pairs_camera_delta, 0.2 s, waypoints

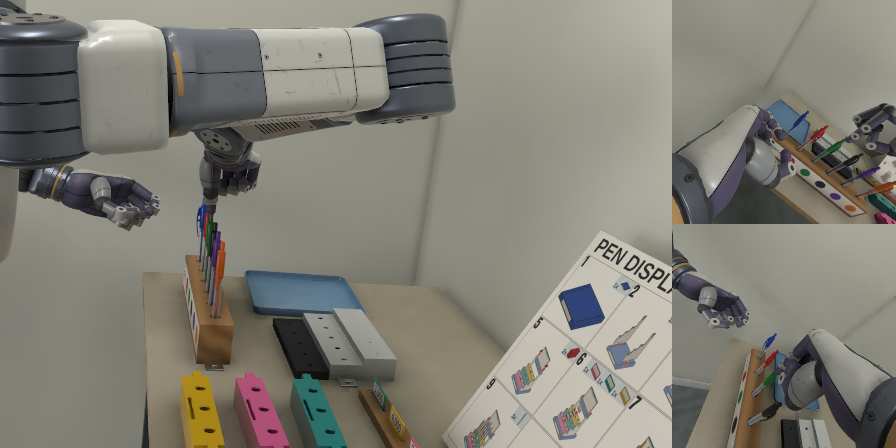R -179 -24 1266, -20 84 51, 7 -51 86, 0, tips 21 44 80, 17 48 125, 7 43 75, -10 40 66, -22 39 60. L -297 -10 1359, 72 55 -43, -57 12 -81, 7, tips 18 -31 106, 18 -63 108, 6 -44 74, -10 -41 66, -22 -39 60. Camera 1245, 13 -96 -23

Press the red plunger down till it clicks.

R: position x=+1 y=+1 z=+1 thumb thumb_x=+0 thumb_y=+0 thumb_z=+0 index index_x=-1 index_y=+2 index_z=+1 middle middle_x=+0 middle_y=+0 middle_z=+0 ring ring_x=+0 ring_y=+0 ring_z=+0 little little_x=+0 little_y=+0 little_z=+0 | L: position x=+0 y=+0 z=+0 grip=+1 thumb thumb_x=+0 thumb_y=+0 thumb_z=+1 index index_x=+0 index_y=+0 index_z=+0 middle middle_x=+0 middle_y=+0 middle_z=+0 ring ring_x=+0 ring_y=+0 ring_z=+0 little little_x=+0 little_y=+0 little_z=+0
